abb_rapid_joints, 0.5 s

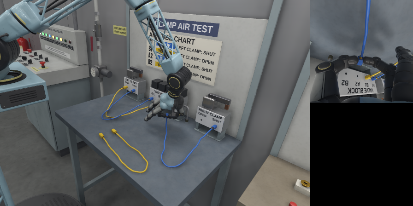R joints 29 52 -10 99 -130 -44 -32, 663 -308 65, 21 36 -91, -71 70 11, 10, tips 0 -20 158, 30 103 172, 0 13 160, -30 98 175. Torso joints 630. Camera -48 -886 577, 66 62 -43, 70 -71 5
MoveAbsJ [29.1,51.9,-10.2,99.4,-129.5,-43.9,-31.7], vmax, fine, tool0;
g_MoveTo 9.9;
Set_thumb [0.0,-19.9,157.6];
Set_index [30.3,103.0,172.5];
Set_middle [0.0,13.3,159.7];
Set_ring [-30.3,98.4,175.0];
Set_torso [630.2];

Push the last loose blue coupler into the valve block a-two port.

MoveAbsJ [25.6,47.7,-9.3,108.5,-116.8,-35.9,-19.7], vmax, fine, tool0;
g_MoveTo 0.0;
Set_thumb [0.0,-3.4,148.1];
Set_index [30.3,98.0,175.4];
Set_middle [0.0,-12.7,142.7];
Set_ring [-30.3,94.7,176.1];
